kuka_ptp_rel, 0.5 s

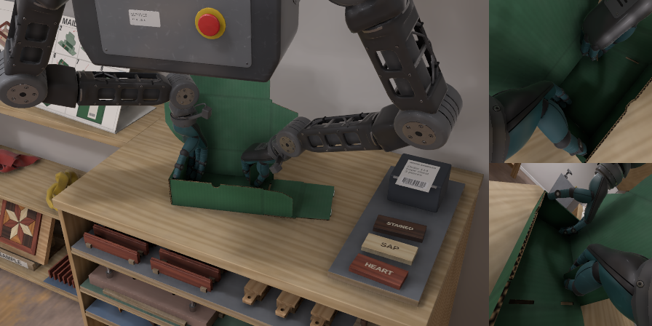R joints 14 32 -72 90 17 -21 -4, 334 -13 18, 20 5 -98, 34 93 12, 0, tips 17 44 123, 19 58 126, 4 54 124, -11 50 120. L joints 4 36 -53 105 22 -76 40, 269 147 55, -54 13 -83, -81 19 56, 82, tips 15 3 124, 21 -95 126, 4 -95 125, -14 -101 121. Torso joints 716. Base. Camera -904 -357 897, 81 24 -54, 28 -96 -2

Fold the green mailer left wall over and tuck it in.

R: PTP_REL {A1 -1.08, A2 1.20, A3 2.08, A4 4.59, A5 -1.24, A6 -4.56, A7 1.59}
R: GRIP(14.6)
R: SET_thumb({thumb_x -0.8, thumb_y -13.8, thumb_z 1.5})
R: SET_index({index_x 0.5, index_y 10.5, index_z -0.2})
R: SET_middle({middle_x -0.2, middle_y 11.4, middle_z 1.4})
R: SET_ring({ring_x 0.6, ring_y 10.4, ring_z 0.7})
L: PTP_REL {A1 -1.13, A2 0.91, A3 -0.34, A4 6.17, A5 -5.69, A6 -1.15, A7 2.53}
L: GRIP(72.3)
L: SET_thumb({thumb_x -2.3, thumb_y 16.2, thumb_z 1.5})
L: SET_index({index_x 0.1, index_y 4.1, index_z 0.0})
L: SET_middle({middle_x 0.0, middle_y 4.0, middle_z 0.0})
L: SET_ring({ring_x 5.5, ring_y 10.5, ring_z -0.4})
SET_torso({t1 1.3})
